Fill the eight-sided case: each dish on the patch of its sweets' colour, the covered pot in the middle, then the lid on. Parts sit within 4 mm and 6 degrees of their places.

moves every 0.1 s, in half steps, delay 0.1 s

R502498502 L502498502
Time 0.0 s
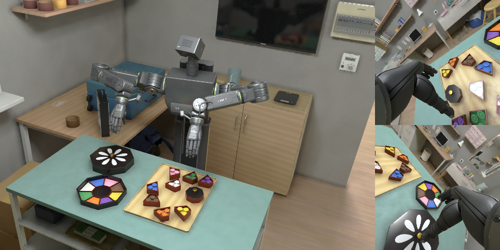C529 R431729652500600500481500402081t513490603i518589604m503590605r489590602l476588586e390689735 L517729609500600500519500598081t513510603i518411604m503410605r489410602l476412586e595671651

hold
Ri501500500r500491501l500498501
Rm501500500r500464495l502480506
Ri502500500m502500500r502447472l505455497
Rr502458456l506449473
Rl503469461
Rr501497483l502491469
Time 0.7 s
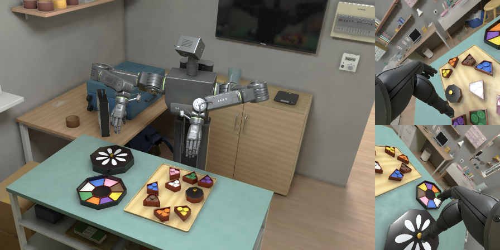C529 R431728652500600500481500402081t513490603i520589604m505590605r491534568l482534572e390689735 L517729609500600500519500598081t513510603i518411604m503410605r489410602l476412586e595671651

Rl500500489
Rr500501496l501500496
B500499504
B499498515
Rr500500499 B498496531
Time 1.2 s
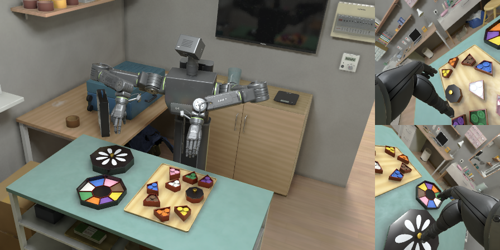C529 R432728651500600500481500402081t513489603i520589604m505590605r492534556l482532551e389689733 L518729609500600500519500598081t513510603i518411604m503410605r489410602l476412586e596671653

B497494547
B496491559
B496490568
B496489574
B496489576
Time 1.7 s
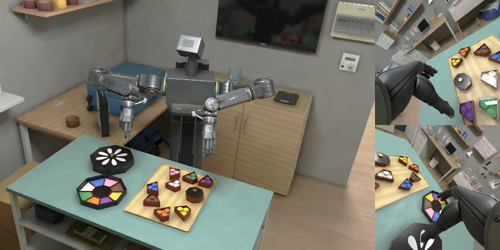C529 R448728638500600500500500400081t513489603i520589604m505590605r492534556l483532551e391689709 L540729614500600500500500600081t513510603i518411604m503410605r489410602l476412586e609671673

B495489574
B496490569
B496492560
B497494548
B498496533
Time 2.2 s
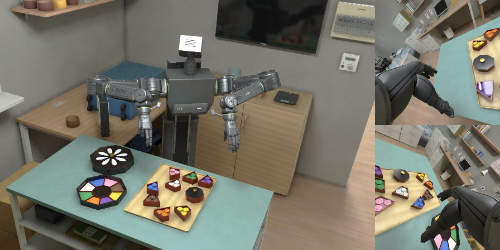C529 R470728627500600500525500403081t513489603i520589604m505590605r492534556l483532551e398689683 L566729625500600500475500597081t513510603i518411604m503410605r489410602l476412586e619671698

B499497517
L500500502
hold
hold
hold
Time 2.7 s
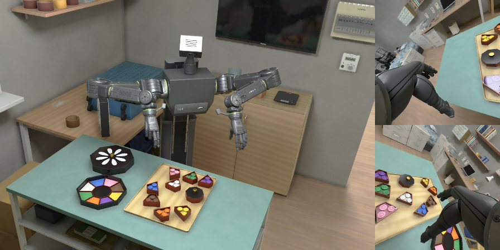C529 R475729625500600500529500404081t513489603i520589604m505590605r492534556l483532551e399689679 L570729628500600500471500596081t513510603i518411604m503410605r489410602l476412586e620671701

hold
R504498504502500498500
R510500503505504491500
R527500505514510480500
R545498507524518465500
R565494507537528450500
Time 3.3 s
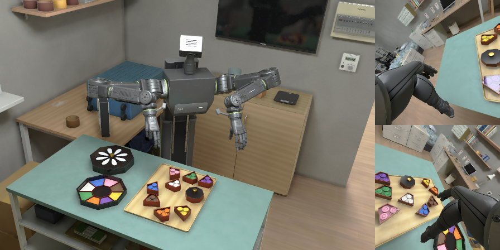C529 R476729625505600503527502404081t513489603i520589604m505590605r492534556l483532551e399689679 L570729628500600500471500596081t513510603i518411604m503410605r489410602l476412586e619671701

R583486505549538434500e525474473
R600472499562552421500e529470469
R616454492577564409500e538466462
R626434474592578400500e543470455
R630414452607590392500e551470450
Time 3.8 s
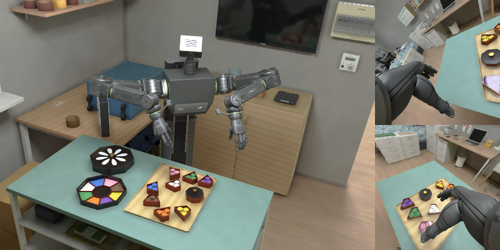C529 R499723626561573531502537407081t513489603i520589604m505590605r492534556l483532551e406682671 L571729628500600500471500596081t513510603i518411604m503410605r489410602l476412586e619671701

R624398422625602386500e559474445
R609390392638612381500e563478445
R588392360652618375500e570482442
R561408335661622370500e574486444
R531434320667622366500
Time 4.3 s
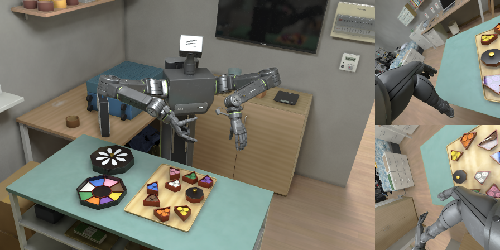C529 R523701607599488495509594468081t513489603i520589604m505590605r492534556l483532551e417678662 L571729628500600500471500596081t513510603i518411604m503410605r489410602l476412586e619671701

R501466317668622361500
R474502330666622356500
R456538352657622354500
R447568383647624354500e580504461
R447590417634626359500e581502467
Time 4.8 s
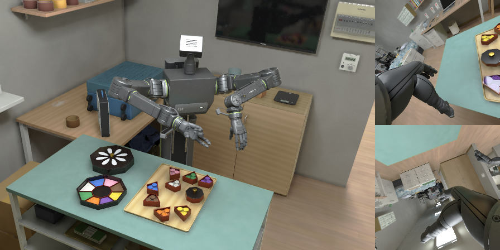C529 R520697564512500401597523511081t513489603i520589604m505590605r492534556l483532551e436676650 L571729628500600500471500596081t513510603i518411604m503410605r489410602l476412586e620671701

R453602453618628367500e579502471
R462606484604626378500e576506476
R473604511589624392500e574508478
R483596530577620407500e569510483
R491586543566612423500e563510485
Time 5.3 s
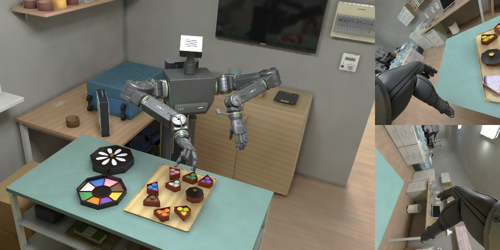C529 R510719557475578442561466428081t513489603i520589604m505590605r492534556l483532551e449677645 L571729628500600500471500596081t513510603i518411604m503410605r489410602l476412586e620671701

R497572549556600438500e555512488
R501558550545586453500e547510491
R505544546537570466500e539512492
R506532538526552477500e532508495
R505518526517532486500
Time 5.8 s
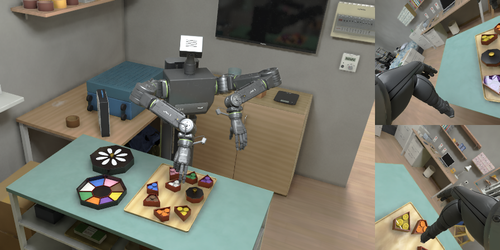C529 R510736568496600494480494402081t513489603i520589604m505590605r492534556l483532551e460679643 L571729628500600500471500596081t513510603i518411604m503410605r489410602l476412586e620671701

R501508514510516495500
hold
R498500504
hold
hold
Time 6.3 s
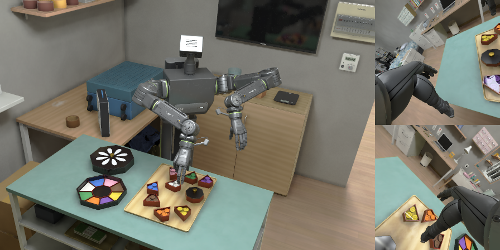C529 R511738571500600500470500405081t513489603i520589604m505590605r492534556l483532551e461679643 L571729628500600500471500596081t513510603i518411604m503410605r489410602l476412586e620671701

hold
hold
R498496504
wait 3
R500508500498506498500t500502501i500496501m500498500
R500520498498512496500t500507501i500492501m500493500
R502536496495522494500t500511501m500489500
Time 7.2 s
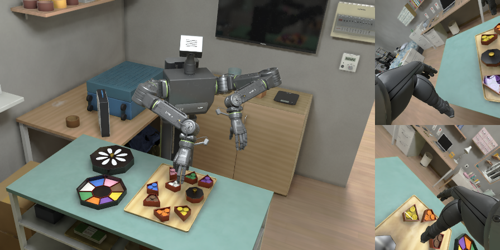C529 R511738571500600500468500405081t513491604i520586605m505588605r492534556l483532551e461680643 L571729628500600500471500596081t513510603i518411604m503410605r489410602l476412586e620671701

R503548492493528493500t500507500i500495500m500495500
R503558488491534493500t500504500i500497500m500496500
R503566488491536491500t500509501i500494501m500495500r500500499l500501499
R505568487491538491500t500501500i500499500m500498500r500500499e549546491
R505570487489540491500r500499500
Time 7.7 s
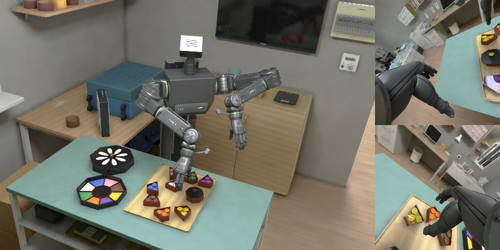C529 R512750568505600495448498415061t513503605i520577606m505578605r492534555l482533550e468688641 L571729628500600500471500596081t513510603i518411604m503410605r489410602l476412586e620671701

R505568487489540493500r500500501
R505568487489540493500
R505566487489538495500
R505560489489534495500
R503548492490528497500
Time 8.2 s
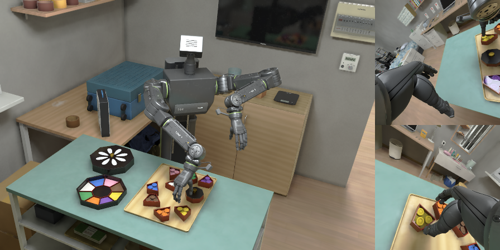C529 R513763565507599486427496432065t513501604i520578605m505578605r492534556l482533550e477697640 L571729628500600500471500596081t513510603i518411604m503410605r489410602l476412586e620671701

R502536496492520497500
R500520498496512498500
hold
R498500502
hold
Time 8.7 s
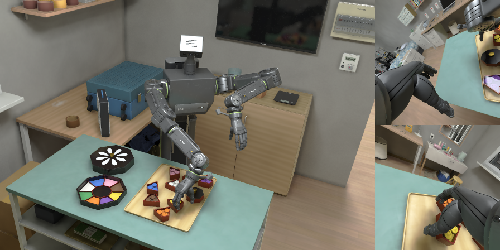C529 R514771563507598481418495443065t513501604i520578605m505578605r492534556l482533550e484706641 L571729628500600500471500596081t513510603i518411604m503410605r489410602l476412586e620671701

hold
R488496519
R474496537
R458496561500498500500e422444488
R448496574e413440493
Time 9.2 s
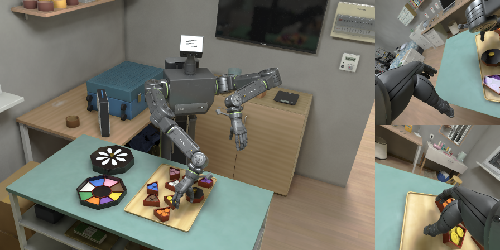C529 R512771565507598481418494443065t513501604i520578605m505578605r492534556l482533550e480703640 L571729628500600500471500596081t513510603i518411604m503410605r489410602l476412586e620671701

R448496574500498500500e423450496
R456498563502498500500e440464500
R472498541
hold
hold
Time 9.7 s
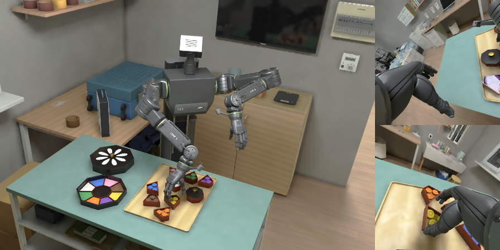C529 R503770578507598481419495441065t513501604i520578605m505578605r492534556l482533550e464692640 L571729628500600500471500596081t513510603i518411604m503410605r489410602l476412586e620671701

R498498502500500500500
hold
hold
R497498508498500502500
R495500513494502505500
R494500517493502507500
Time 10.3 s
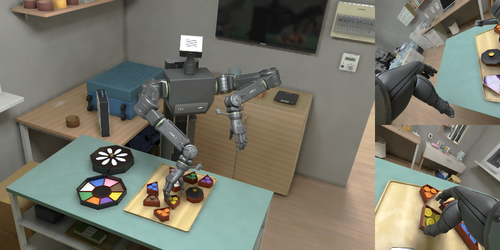C529 R502770579506598480419493442065t513501604i520578605m505578605r492534556l482533550e464692640 L571729628500600500471500596081t513510603i518411604m503410605r489410602l476412586e620671701

R494500517492502505500
R495498513494500505500
hold
hold
hold
